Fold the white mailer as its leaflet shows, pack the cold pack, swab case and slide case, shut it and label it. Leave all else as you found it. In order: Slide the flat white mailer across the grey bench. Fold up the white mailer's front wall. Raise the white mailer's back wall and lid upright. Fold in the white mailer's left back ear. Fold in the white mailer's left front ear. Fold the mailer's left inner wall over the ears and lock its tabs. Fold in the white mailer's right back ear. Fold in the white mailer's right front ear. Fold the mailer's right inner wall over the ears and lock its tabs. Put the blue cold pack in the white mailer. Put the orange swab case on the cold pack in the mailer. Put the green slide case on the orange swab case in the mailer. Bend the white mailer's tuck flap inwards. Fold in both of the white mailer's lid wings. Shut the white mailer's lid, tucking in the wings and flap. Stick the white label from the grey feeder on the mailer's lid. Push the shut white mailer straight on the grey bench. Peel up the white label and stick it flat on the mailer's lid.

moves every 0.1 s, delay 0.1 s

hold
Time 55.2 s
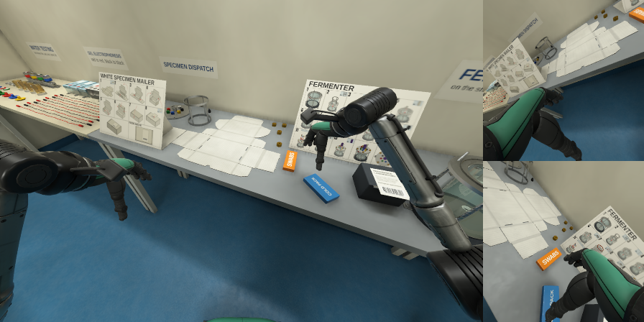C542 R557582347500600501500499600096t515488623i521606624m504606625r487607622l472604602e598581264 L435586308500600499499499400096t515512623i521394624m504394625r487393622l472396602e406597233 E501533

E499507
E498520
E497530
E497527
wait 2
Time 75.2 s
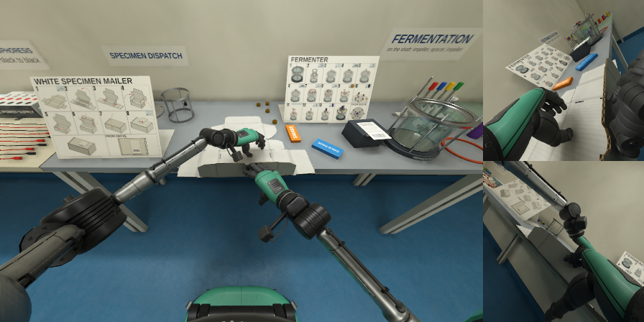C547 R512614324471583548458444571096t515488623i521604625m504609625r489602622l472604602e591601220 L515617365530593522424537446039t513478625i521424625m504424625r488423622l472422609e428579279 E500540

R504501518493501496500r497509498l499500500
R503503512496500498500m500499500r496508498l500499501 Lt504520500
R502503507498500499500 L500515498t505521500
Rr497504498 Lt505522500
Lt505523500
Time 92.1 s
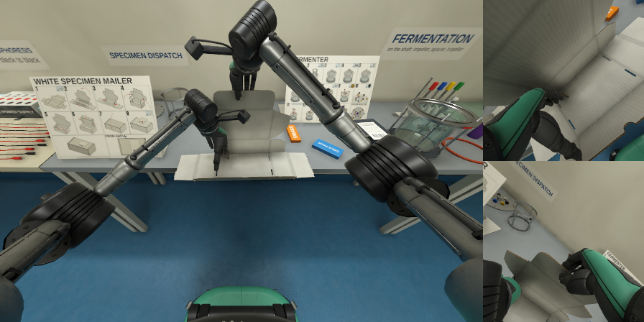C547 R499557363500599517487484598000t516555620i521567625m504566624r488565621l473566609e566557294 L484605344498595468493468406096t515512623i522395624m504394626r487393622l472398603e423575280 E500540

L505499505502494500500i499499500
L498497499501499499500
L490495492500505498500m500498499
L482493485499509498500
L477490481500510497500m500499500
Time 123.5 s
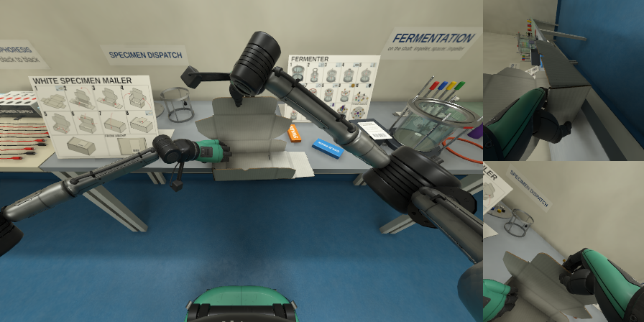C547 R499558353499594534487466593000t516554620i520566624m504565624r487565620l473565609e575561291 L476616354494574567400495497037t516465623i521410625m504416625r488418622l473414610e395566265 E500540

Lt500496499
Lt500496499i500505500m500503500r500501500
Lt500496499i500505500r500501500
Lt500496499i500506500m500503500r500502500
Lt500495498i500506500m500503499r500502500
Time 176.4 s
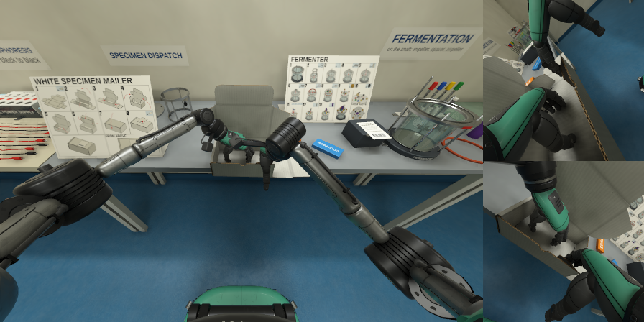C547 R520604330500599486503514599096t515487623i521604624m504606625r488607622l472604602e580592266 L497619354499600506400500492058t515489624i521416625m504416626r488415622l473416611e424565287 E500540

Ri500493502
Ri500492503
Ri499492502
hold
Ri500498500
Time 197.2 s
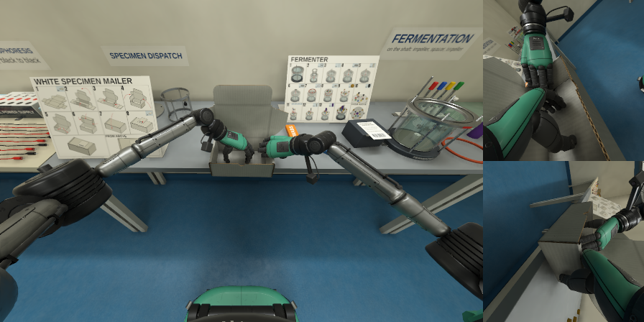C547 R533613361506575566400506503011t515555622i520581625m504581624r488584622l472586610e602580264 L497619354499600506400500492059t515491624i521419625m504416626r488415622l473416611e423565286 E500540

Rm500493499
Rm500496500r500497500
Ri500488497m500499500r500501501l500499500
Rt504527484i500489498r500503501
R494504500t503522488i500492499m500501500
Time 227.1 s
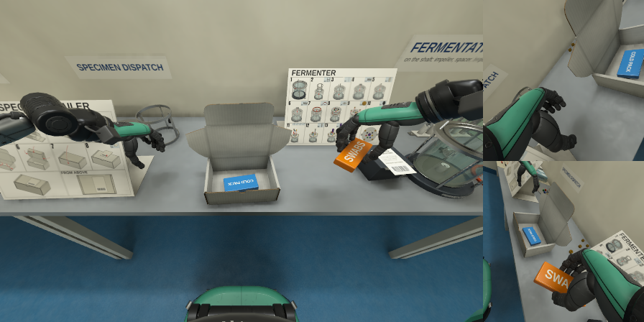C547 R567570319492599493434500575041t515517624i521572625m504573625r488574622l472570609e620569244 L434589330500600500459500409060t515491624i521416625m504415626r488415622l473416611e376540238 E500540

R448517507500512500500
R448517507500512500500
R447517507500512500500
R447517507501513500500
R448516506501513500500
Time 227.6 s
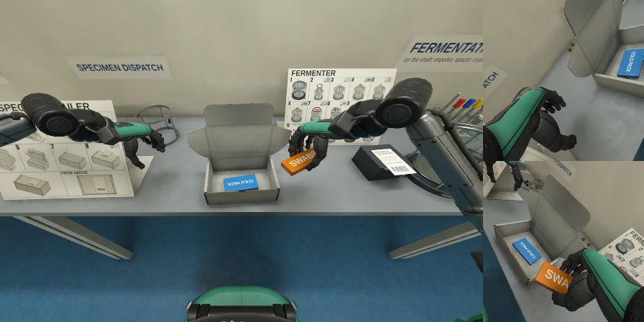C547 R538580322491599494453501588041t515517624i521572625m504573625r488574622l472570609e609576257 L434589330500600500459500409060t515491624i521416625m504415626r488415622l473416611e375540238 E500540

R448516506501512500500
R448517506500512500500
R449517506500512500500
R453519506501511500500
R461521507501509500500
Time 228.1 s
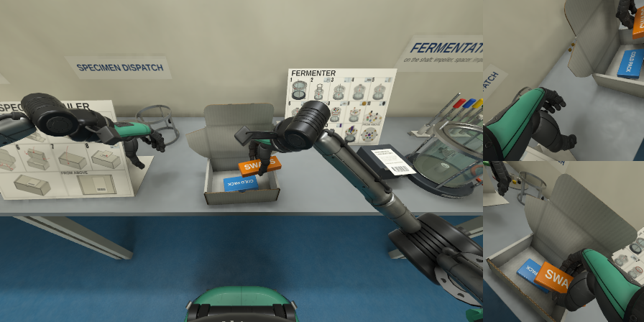C547 R510589325490599496475501597041t515517624i521572625m504573625r488574622l472570609e588584270 L434589330500600500459500409060t515491624i521416625m504415626r488415622l473416611e376540238 E500540

R477524507500505500500
R492526507500502500500
R500526504
R501525501e501511487
R500521500e500510488
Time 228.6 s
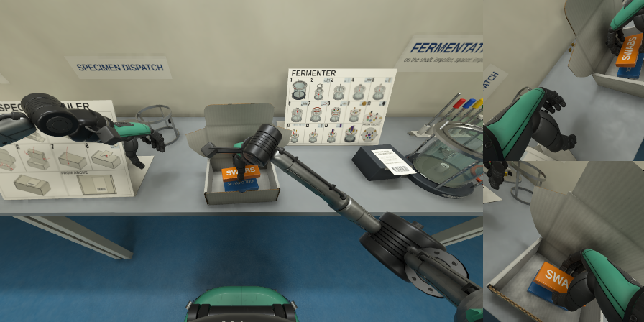C547 R499602329490599498484501599041t515517624i521572625m504573625r488574622l472570609e579588271 L434589330500600500459500409060t515491624i521416625m504415626r488415622l473416611e376540238 E500540

R500516500
R501512500
R501509500
hold
R500501500
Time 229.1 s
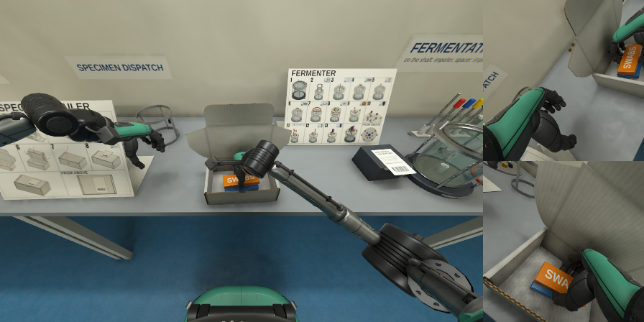C547 R499611329490599498484500599041t515517624i521572625m504573625r488574622l472570609e579591267 L434590330500600500459500409060t515491624i521416625m504415626r488415622l473416611e376540238 E500540

hold
hold
Rt499510499i499494499m500498500 L504490502
R500500500t500503500i500498500m500499500r500499500 L508478505500499500500
R500499500t500499500i500501500m500501500r500501500l500501500 L512466508500498500500
R500498500t500499500i500501500r500502500l500502500 L515458510500498500500
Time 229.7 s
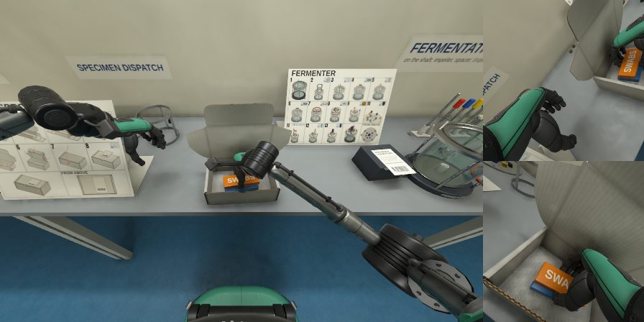C547 R499611329490599498484500599042t515516624i521572625m504574625r488574622l472569609e579591267 L435585331500600500460500409060t515491624i521416625m504415626r488415622l473416611e376540240 E500540

R500495500t500499500i500502500m500502500r500503500l500503500 L517453510500498500500
R500490499t500498500i500502500m500503500r500503500l500503500 L517451511500498500500
R500481499t500496500i500506500m500505500r500506500l500507500 L517451511500498500500
R500472499t500497500i500506500m500505500l500511500 L518452511500498500500
R500467499t500499500 L517454510500498500500e518487532
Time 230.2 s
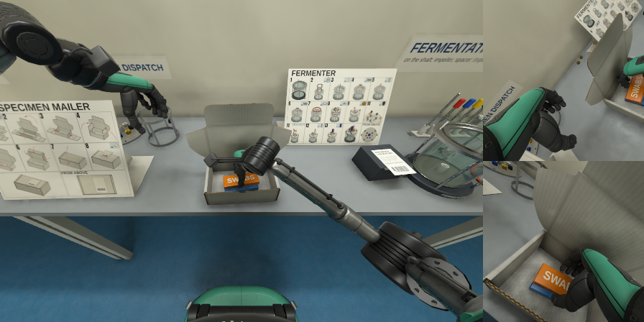C547 R499606329490599498484500599049t515513624i521576626m504578625r488579622l472574609e579591268 L444560337500600500463500407060t515491624i521416625m504415626r488415622l473416611e381540255 E500540

R502466498l500505500 L515458509500498500500e517484527
R511467495 L512467507
R523468492500499499500 L508477505500499500500
R535472489500498499500 L504488502
R542476487500498499500
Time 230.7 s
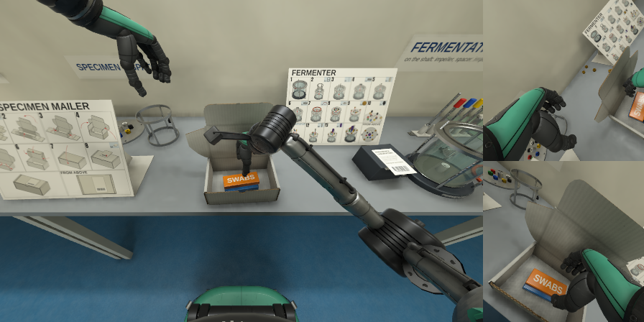C547 R504589326490599498483500599054t515512624i521581626m504581625r488582622l472584609e579586273 L451540342500600500466500406060t515491624i521416625m504415626r488415622l473416611e389533268 E500540

R545478486500497499500
R545479486500497498500 L500500500
R545479486500498498500e539483485
R546479486500498499500e550469482
R546478486500498499500e551466476
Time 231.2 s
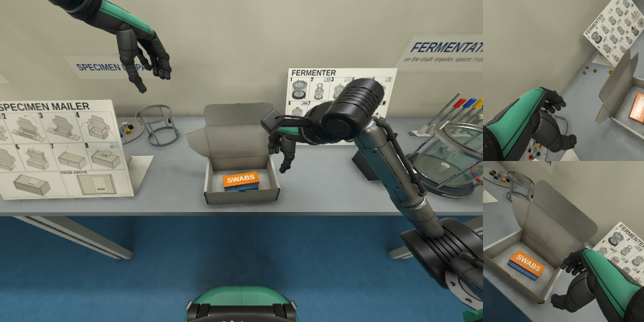C547 R528576319492600499479499598054t515512624i521581626m504581625r488582622l472584609e597581266 L451539342500600500467500406060t515491624i521416625m504415626r488415622l473416611e390533268 E500540

R545477487500498499500
R542473495500497498500
R536469504499496498500e519475491
R523465519500496498500e509472510
R511464531500496498500e495475528
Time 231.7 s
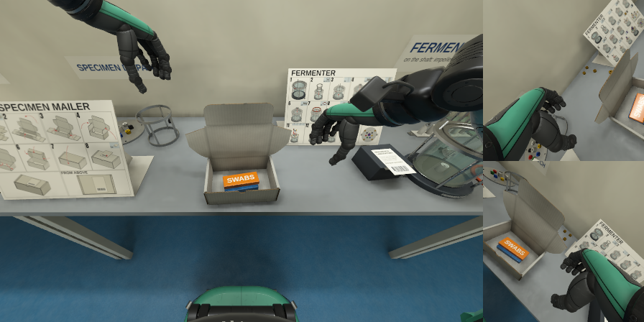C547 R551563316495600499474500596054t515512624i521581626m504581625r488582622l472584609e616567256 L451539342500600500467500406060t515491624i521416625m504415626r488415622l473416611e390533269 E500540

R501466538500496498500e489475535
R496467540501497498500e484475536
R495470538501497498500
R495472534501497498500
R496478526
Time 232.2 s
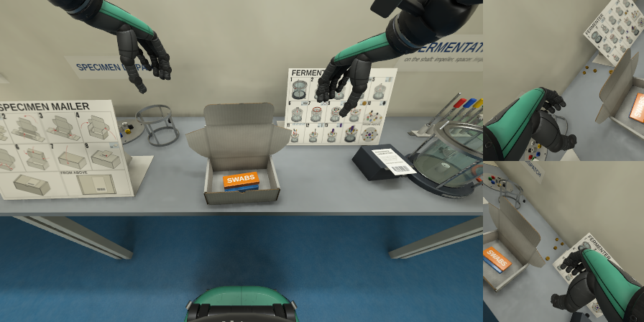C547 R553544335499600499467501594054t515512624i521581626m504581625r488582622l472584609e610553273 L451539342500600500467500406060t515491624i521416625m504415626r488415622l473416611e390533268 E500540

R498485518501499499500
R499493510
hold
hold
hold
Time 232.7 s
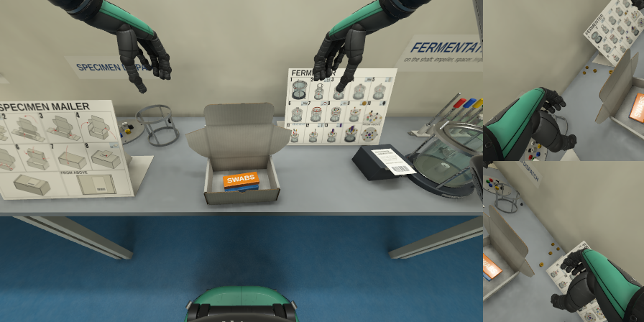C547 R551537343500600499465501594054t515512624i521581626m504581625r488582622l472584609e603548280 L451539342500600500467500406060t515491624i521416625m504415626r488415622l473416611e390533268 E500540

hold
B500503500
B501508500
B501515500
R497499500500500500500 L497500500 B502521500
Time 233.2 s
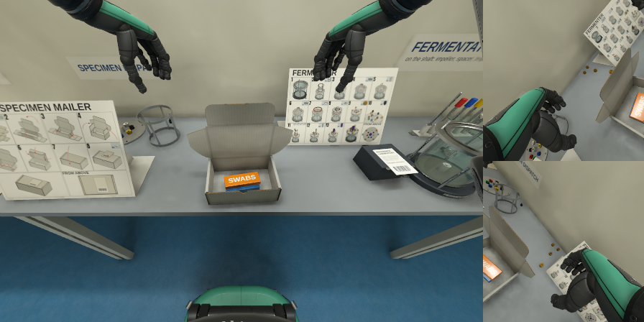C547 R551537343500600500465500594054t515512624i521581626m504581625r488582622l472584609e603548280 L451539342500600500467500406060t515491624i521416625m504415626r488415622l473416611e390533269 E500540

B503526500
B504531501
B504536501
R499500500 B504541500
B505546500
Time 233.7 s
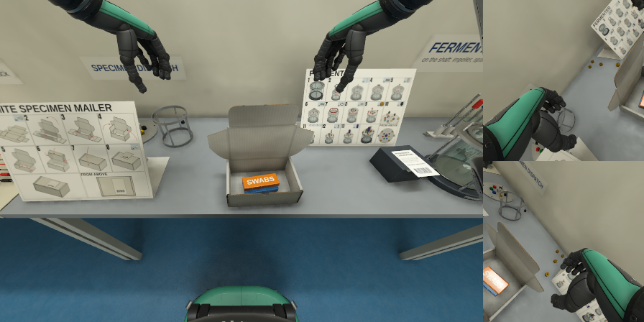C547 R551537343500600500465500594054t515512624i521581626m504581625r488582622l472584609e605548280 L451539342500600500467500406060t515491624i521416625m504415626r488415622l473416611e392533268 E500540

B505551500
B506555501
B506558501
B507560501
B507563500
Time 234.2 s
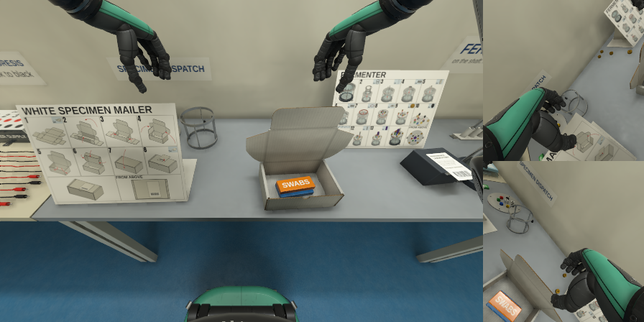C547 R551537343500600500465500594054t515512624i521581626m504581625r488582622l472584609e607548280 L451539342500600500467500406060t515491624i521416625m504415626r488415622l473416611e393533268 E500540

B507565500
B507567501
B507568501
B507568501
B507568500
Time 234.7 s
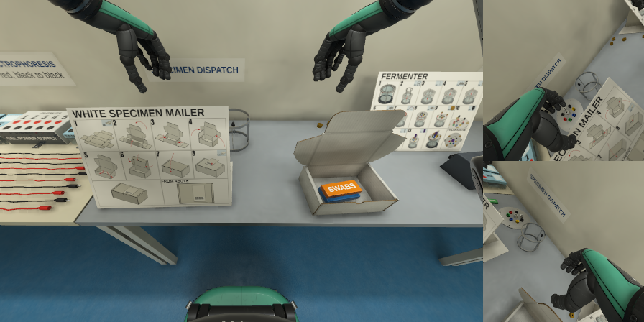C547 R551537343500600500465500594054t515512624i521581626m504581625r488582622l472584609e608548280 L452539342500600500467500406060t515491624i521416625m504415626r488415622l473416611e394533268 E500540

B507567500
B507566501
B507565501
B507563501
B507560500
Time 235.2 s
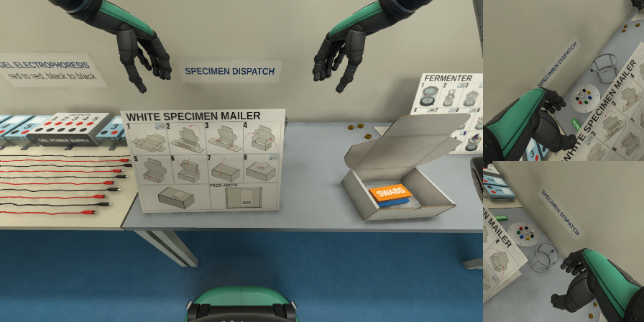C547 R551537343500600500465500594054t515512624i521581626m504581625r488582622l472584609e604548280 L451539342500600500467500406060t515491624i521416625m504415626r488415622l473416611e390533269 E500540

B506557501
B506553501
B505549500
B505545500
B504541500
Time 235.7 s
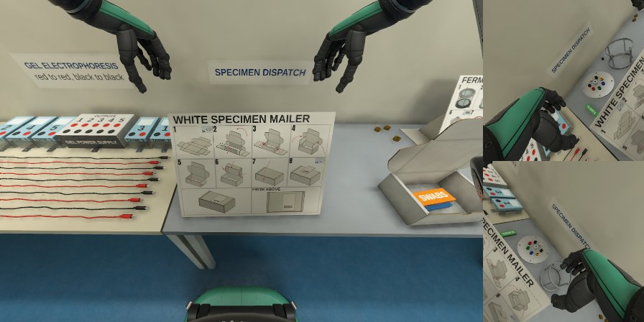C547 R551537343500600500465500594054t515512624i521581626m504581625r488582622l472584609e607548280 L452539342500600500467500406060t515491624i521416625m504415626r488415622l473416611e393533268 E500540

B504536501
B503530500
B503524500
B502519500
B501513501
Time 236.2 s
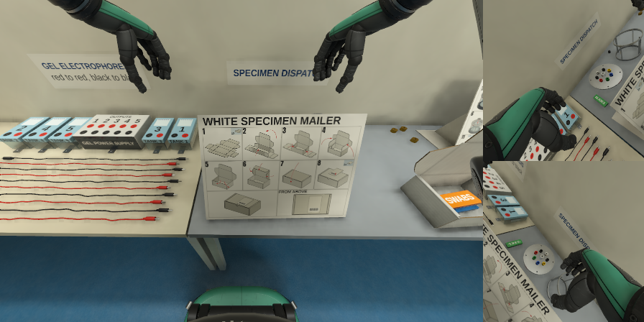C547 R551537343500600500465500594054t515512624i521581626m504581625r488582622l472584609e605548280 L452539342500600500467500406060t515491624i521416625m504415626r488415622l473416611e391533268 E500540

B501507500
hold
hold
hold
hold
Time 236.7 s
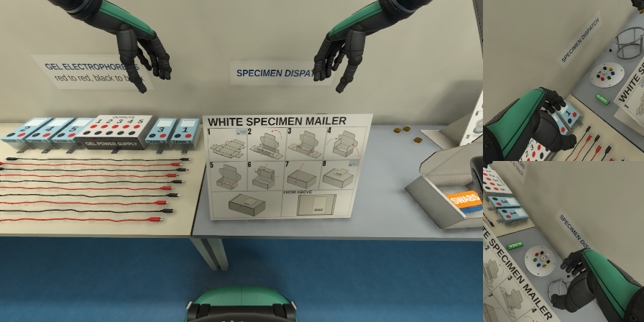C547 R551537343500600500465500594054t515512624i521581626m504581625r488582622l472584609e604548280 L451539342500600500467500406060t515491624i521416625m504415626r488415622l473416611e390533268 E500540

hold
L503506503500504500500t500502500i500498500m500498500r500498500l499495499
L509514507500508500500t500507500i500493500m500493500r500493500l500493498
L515522510501512501500i500493500l500492498
L518527513501515501500l500494498
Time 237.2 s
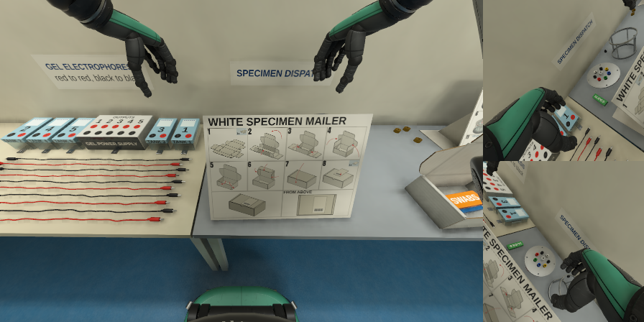C547 R551537343500600500465500594054t515512624i521581626m504581625r488582622l472584609e604548280 L453542344500600500461500408065t515493624i521413625m504413626r488412622l473412610e391534270 E500540

L519531514501517501500
L520532515501517501500
L520533515502517501500
L521533515502518501500
L520532514501518500500
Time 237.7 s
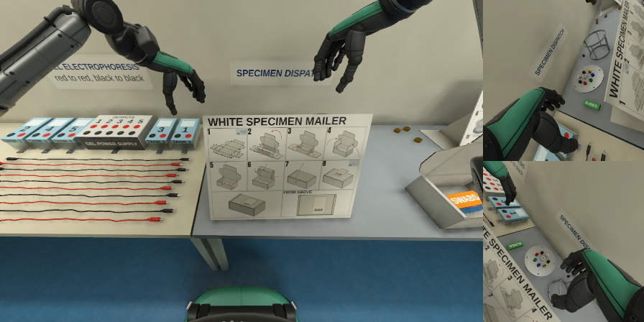C547 R551537343500600500465500594054t515512624i521581626m504581625r488582622l472584609e604548280 L465561352498600502432500427074t515497624i521409625m504409626r488408622l473407608e396541275 E500540

L520532514501518500500
L519532513502518501500e517510512
L518532512502517501500
L517530510502517500500
L516530508501518500500
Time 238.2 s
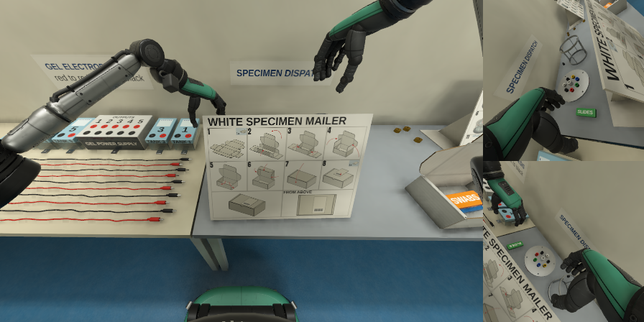C547 R551537343500600500465500594054t515512624i521581626m504581625r488582622l472584609e604548280 L474577359498600504413500451074t515497624i521409625m504409626r488408622l473407608e405548282 E500540

L514530507502518501500
L513530506502518501500
L512529505502518500500
L512528504502518500500
L511528503501517500500
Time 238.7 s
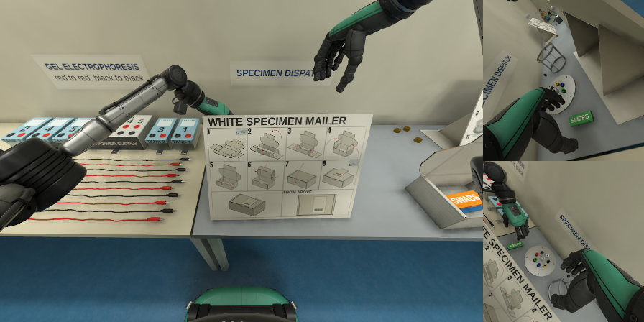C547 R551537343500600500465500594054t515512624i521581626m504581625r488582622l472584609e604548280 L483595363499600507401500486074t515497624i521409625m504409626r488408622l473407608e417554287 E500540

L511525504501515500500
L508519503501512500500
L506513502501508500500
L503507501501504500500
hold
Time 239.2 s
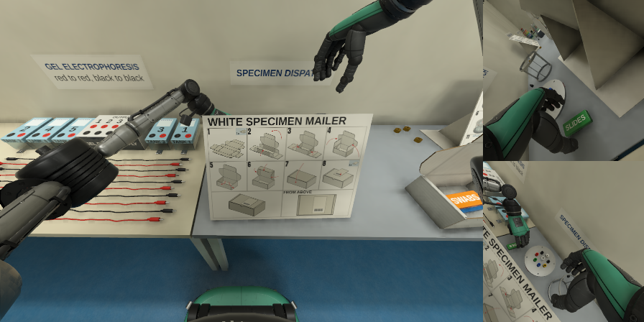C547 R551537343500600500465500594054t515512624i521581626m504581625r488582622l472584609e604548280 L487606364501600508400501508074t515497624i521409625m504409626r488408622l473407608e428557290 E500540

hold
hold
L499511500t500494500i500506500m500505500r500505500l500505502
L499522501m500510500r500510500l500510502
L499524501t500494500i500506500m500505500r500504500l500505501
L500520501500501500500t500495500i500506500m500505500r500505500l500503500
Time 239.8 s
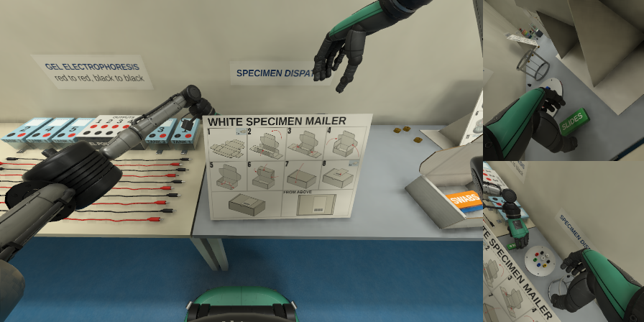C547 R551537343500600500465500594054t515512624i521581626m504581625r488582622l472584609e604548280 L487611365501600509400500509065t515493624i521413625m504414626r488414622l473412610e430559290 E500540

L500517500t500499500i500501500m500501500l500501499e504502500
L500513500t500494500i500503500m500503499l500502500e502501500
L500507500t500498500m500502500e501501500
Lt500495500i500504500m500502500e501501499
Lt500501500i500501500m499500500
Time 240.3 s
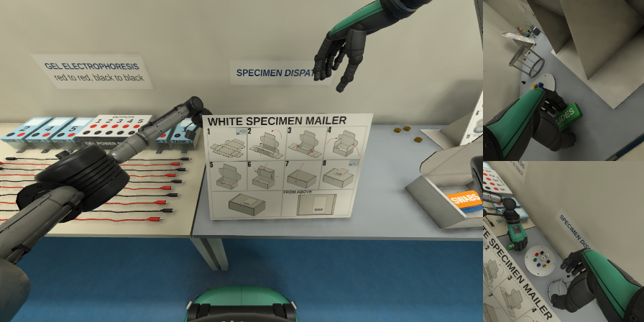C547 R551537343500600500465500594054t515512624i521581626m504581625r488582622l472584609e604548280 L487619365501600508401500510054t515488624i521418625m504418625r488418622l473416609e433561290 E500540

Lt500501500
Lt500498500i500503500m500503500r500503500l500502500
L499500500t500492500i500508500m500509500r500508500l500507500
L499501500t500488500i500512500m500512500r500512500l500511500
L500501500t500489500i500512500m500512500r500512500l500511500
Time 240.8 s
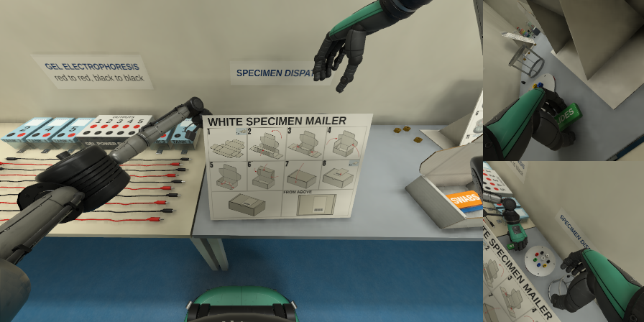C547 R551537343500600500465500594054t515512624i521581626m504581625r488582622l472584609e604548280 L487619365501600509401500510043t515483624i521425625m504425625r488424622l473421609e433561290 E500540

Lt501489500i500510500m500511500r500511500l500511500
Lt501490500i500505500m500505500r500506500l500504500
Lt501497499i500501499m500500499r500505500l500506500
L500501500t501492498i500503499m500500499r500502499
L500496500t501487496i500505498m500502498r500503499
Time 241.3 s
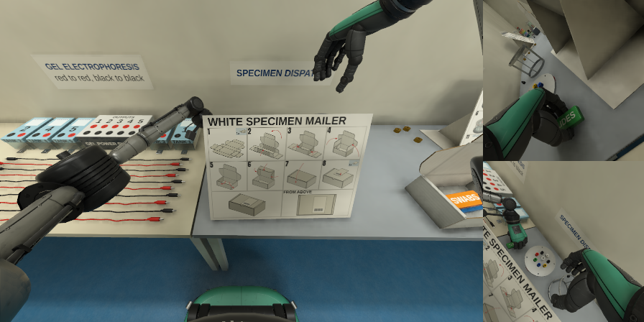C547 R551537343500600500465500594054t515512624i521581626m504581625r488582622l472584609e604548280 L487619365501600509401500510029t515478625i521434625m504434625r487435622l472434610e433561290 E500540

L500489499t501486496i500506498
L500480499t500486497i500508498m501504499r500502499l500502500
L500473499500499500500
L498467499500497500500t499487497
L496465498500494500500m500504499
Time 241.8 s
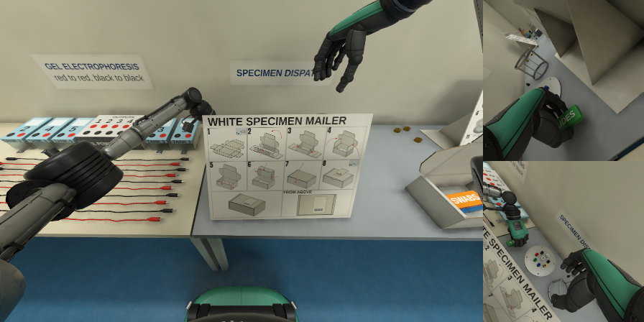C547 R551537343500600500465500594054t515512624i521581626m504581625r488582622l472584609e604548280 L487610365501600509400500509027t516477624i521434625m504434625r487435622l472438610e430559290 E500540

L492465496499489500500
L489465495499485500500
L488466495499483499500e473489493
L488467495498483499500e476487493
L488468495498483500500
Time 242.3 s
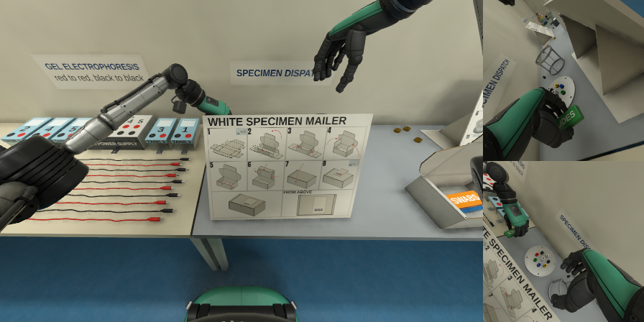C547 R551537343500600500465500594054t515512624i521581626m504581625r488582622l472584609e604548280 L483593363499600508401500488027t515477624i521434625m504434625r487435622l472438609e418554288 E500540

L488468494498482500500
L486468493499482500500
L484467491499483500500
L482467489499483500500
L480467487500482500500
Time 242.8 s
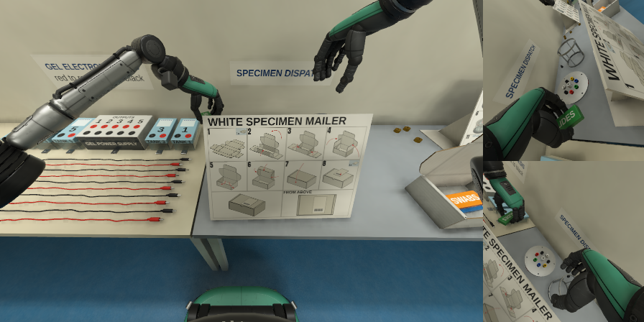C547 R551537343500600500465500594054t515512624i521581626m504581625r488582622l472584609e604548280 L474574359497600505412500453027t515477624i521434625m504434625r487435622l472438609e407548283 E500540

L477467485500482500500t498486497
L476466484500483500500e479484484
L475465483500483501500e481481485
L475465482499482501500
L475466482499482500500
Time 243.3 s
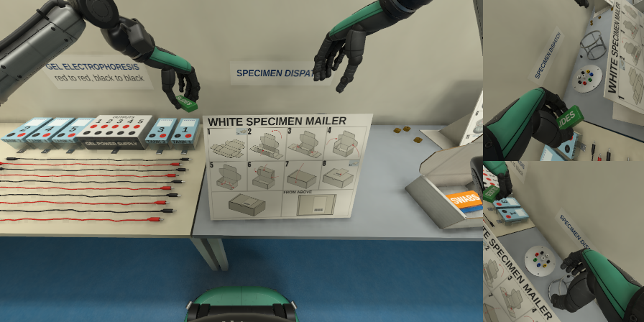C547 R551537343500600500465500594054t515512624i521581626m504581625r488582622l472584609e604548280 L461555350495600505432500426027t514477624i521435625m504434625r487435622l472438609e395539275 E500540

L475466483500483500500
L475466482500483501500
L475466482500483501500
L476468484500484501500
L479471486500485501500
